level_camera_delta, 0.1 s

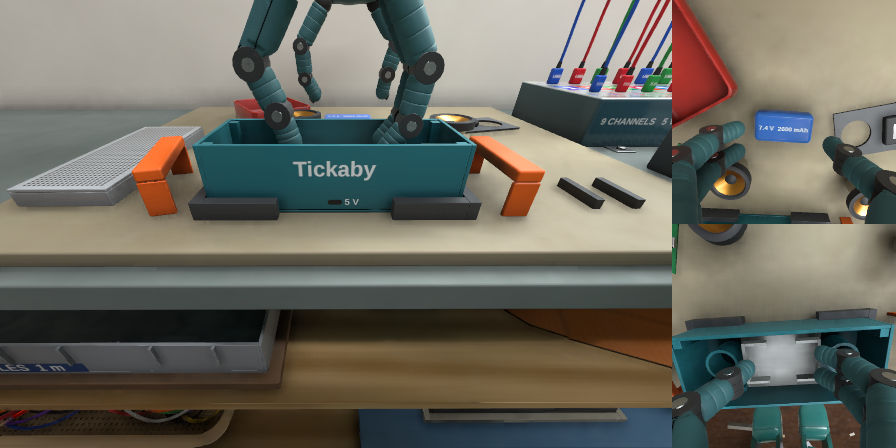R 1 57 208, 0 100 -1, 100 0 -1, 54, tips 0 -36 145, 12 36 146, -12 36 147. L 17 49 399, 1 100 0, 100 -1 2, 72, tips 0 45 145, 12 -44 146, -12 -44 146. Base. Head 0 33. Camera 116, 0 55 83, 100 0 0

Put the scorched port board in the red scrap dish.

R501464500500500500485t500517496i500490498m500487498 L499488490500480500476t500487500i500513500m500513500 B500500500
